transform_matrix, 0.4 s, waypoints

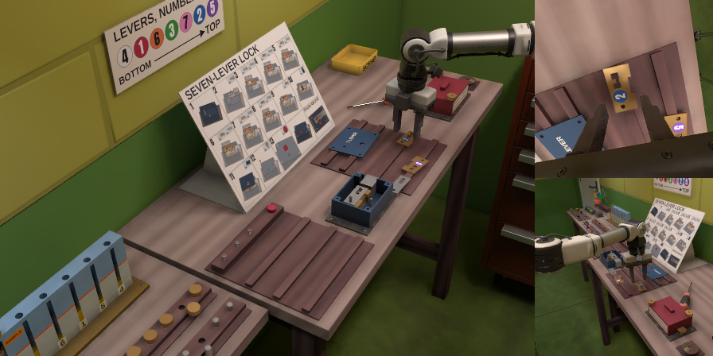R 708 -173 35, -1 0 -100, -100 1 1, 43. Base. Camera 107 1068 882, 52 -61 -59, -78 -63 -4
matrix: -0.015 -1.000 -0.007 0.708 -1.000 0.015 0.005 -0.173 -0.005 0.007 -1.000 0.035; gripper: 0.043
base: 0.000 0.000 0.000

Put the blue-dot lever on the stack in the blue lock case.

matrix: -0.015 -1.000 -0.007 0.707 -1.000 0.015 0.007 -0.173 -0.007 0.007 -1.000 0.011; gripper: 0.044
